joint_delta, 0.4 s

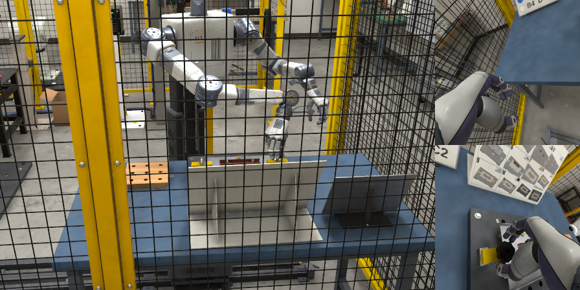R joints 64 -14 -89 58 37 -108 128, 538 93 97, -2 0 -100, 53 -85 -1, 49, tips 15 15 124, 24 79 125, 6 79 125, -10 41 62, -22 40 56. L joints -34 44 25 129 38 -65 27, 373 412 121, 1 -7 -100, -98 -21 0, 35, tips 15 -22 124, 24 -72 125, 6 -72 125, -10 -40 66, -22 -39 59. Torso joints 799. Base. Camera 1895 -935 910, -79 44 -42, 49 87 0

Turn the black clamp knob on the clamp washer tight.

R531575469564495590396498t500501500i500500500m500500500r500500503l500500502 L500499499503496498502499t500500500i500500500m500500500r500500500l500500500 B500500500
